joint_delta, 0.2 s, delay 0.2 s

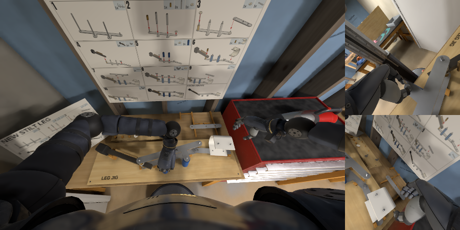R joints 17 100 -51 123 78 -17 7, 385 -363 250, -1 9 -100, 90 43 3, 48, tips 15 15 124, 21 78 126, 4 78 125, -12 79 122, -28 81 110. L joints 62 15 -101 100 95 -90 -110, 270 31 151, 0 -1 -100, 95 -31 0, 3, tips 26 -35 123, 15 -64 126, 6 -43 72, -10 -40 63, -22 -39 58. Torso joints 906. Base. Camera 123 -5 776, 59 -2 -80, -4 -100 0

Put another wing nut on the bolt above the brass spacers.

R501498501502491496509499i500500500m500499500l500500500 L502490495499492478463499t489502500i501504499m500500499r500500499l501499499 B500500500
